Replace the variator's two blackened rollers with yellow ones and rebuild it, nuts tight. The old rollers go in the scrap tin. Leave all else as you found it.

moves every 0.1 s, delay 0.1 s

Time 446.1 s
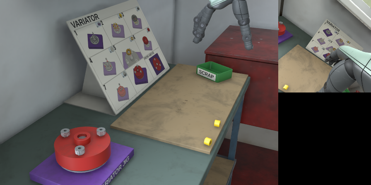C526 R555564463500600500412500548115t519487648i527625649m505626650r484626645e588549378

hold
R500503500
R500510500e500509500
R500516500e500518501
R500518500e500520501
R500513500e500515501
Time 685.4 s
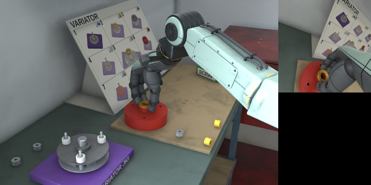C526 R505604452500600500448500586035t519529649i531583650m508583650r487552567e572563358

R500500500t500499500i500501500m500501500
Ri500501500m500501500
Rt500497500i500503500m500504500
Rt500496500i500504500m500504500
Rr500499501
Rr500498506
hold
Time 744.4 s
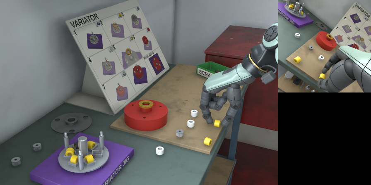C526 R553613443500600500410500544008t519537649i521576650m507552589r487549579e588566350

Rt500505500i500495500
Rt500504500i500495500
Rt500500499i500499500
Rt501504498i501496498m500500499r500500499
Rt501508497i501492497m501500496r500500496
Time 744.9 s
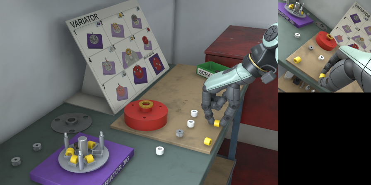C526 R553613443500600500410500544002t519541649i521571651m507553589r487549579e588566350

Rt501509498
Rm500500496r500500496
Rm500500496r500500497
Rm500500496r500500497
Rt501507498m500500496r500501497
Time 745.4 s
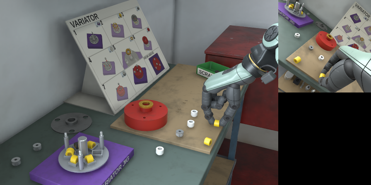C526 R553613443500600500410500544000t519542648i521571650m508553584r487549574e588566350

R500498500
R500491500m500500496r500501497
R500482500
R499471500501505500500m500500497r500501497
R497461498501510499500m500501497
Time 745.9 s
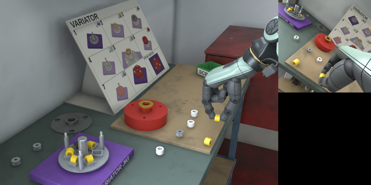C526 R553607443500600500411500545001t520542648i521571650m508553578r487550570e588566350

R488458493501514499500
R478462488501517499500r500501499
R467475482501516499500
R460487479501515499500
R458496478501514499500
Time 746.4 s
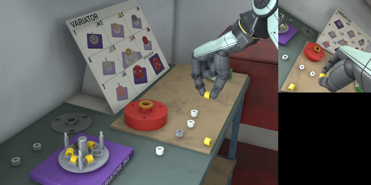C526 R542589437503600502427500568001t520542648i521571650m508554576r487552568e586567345

R458499478501513499500
R458500478501512499500
R459500479501511500500
R459500479501511500500
R458500478501512499500
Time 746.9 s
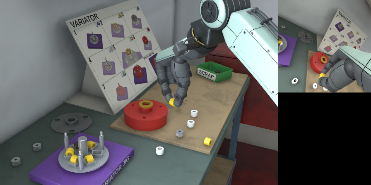C526 R519588425506600503445500584001t520542648i521571650m508554576r487552568e584567339

R456500477500513499500
R454500476500513500500
R453500475500513499500
R453500475500514499500
R453500476500514499500
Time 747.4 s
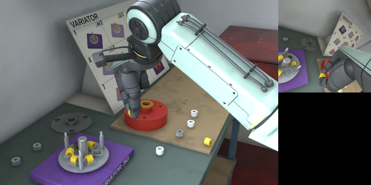C526 R494588412509600503469500595001t520542648i521571650m508554576r487552568e572565343

R458503479500512499500
R466506483500511499500
R477509488500509499500
R487511493499507499500
R495507497
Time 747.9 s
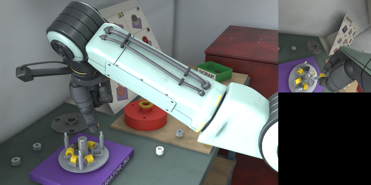C526 R475592403512599501490500599001t520542648i521571650m508554576r487552568e554560345

R499502500
hold
hold
R501503500
R501507501
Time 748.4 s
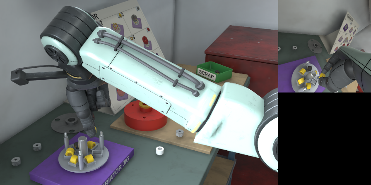C526 R474593402512599500492501600001t520542648i521571650m508554576r487552568e552560345

R502513501
R502517500
R503520500
R502520500
R502517500
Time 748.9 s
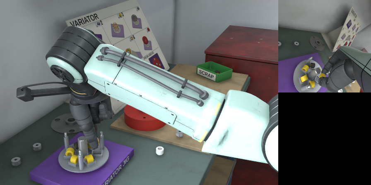C526 R476602403512599500492501600001t520542648i521571650m508554576r487552568e555561345

R502512500
R501506500
hold
hold
hold
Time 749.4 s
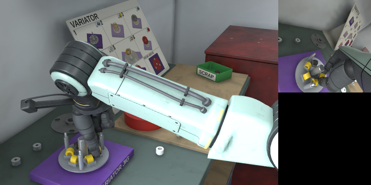C526 R476606403512599500492501600001t520542648i521571650m508554576r487552568e556561344

Rt501504499i501495499
Rt500501500i500499500
Rt500499500i500501500
hold
Rt500499500i500501500
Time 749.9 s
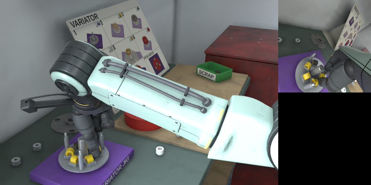C526 R476606403512599500492501600003t519541649i521571650m508554576r487552568e556561344

Ri500502500
Rt500499500
Ri499503500
hold
Ri499503500
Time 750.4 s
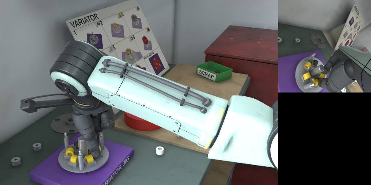C526 R476606403512599500492501600005t519539649i521572650m508554576r487552568e556561344

Ri499503500
hold
Ri499503501
Ri499503501
hold
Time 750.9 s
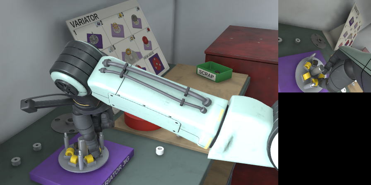C526 R476606403512599500491501600006t519539649i521574650m508554576r487552568e556561344

hold
R500499500
R500497500
R500495500
R500492500i500499500
R498485500
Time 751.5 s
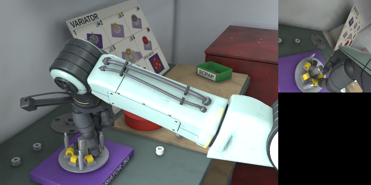C526 R476605403512599500491501600006t519539649i521575650m508554576r487552568e556561344

R497478500m500500501r500500501
R496476500t500499500m500500502r500498505
R497478500m500499509r500499506
R498487500m500499506r500499506
Rm500499509r500499506
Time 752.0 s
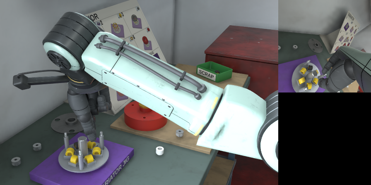C526 R475594403512599500491501600006t519539649i521575650m508553579r487550572e553560345

R500500500m500500506r500499506
Rm500500506r500499504
R500499500501499500500t500501500i500498500r500499503
R500497500501493500500t501503499i501497499r500499501
R500496500500486500500t501507498i501493498m500500497r500500498
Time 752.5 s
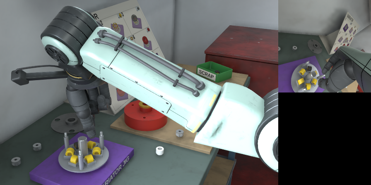C526 R474593403512599501491500600006t519538649i521574650m508552589r487549579e552560345

R500495500500482500500t500499500i500499500m499500500r499500500
R500495500500481500500t500502500i500498500m499500500r500500499
R499496500500482501500t500504499i500496499m500500497r500501497
R498497501500482501500t501507498i501493498r500500496
R498496501501482500500t500497501i500502501m500500502r500500502
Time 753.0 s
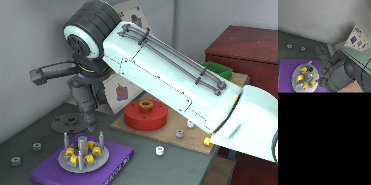C526 R474590403511599505460500592000t520543648i522569649m508553588r486549578e559562344

R498497501501482500500i499506502m500500503
R498498502500482501500t499494502
R497497502500482501500m500500501
R497498502500482500500m500500501
R497499502500482500500
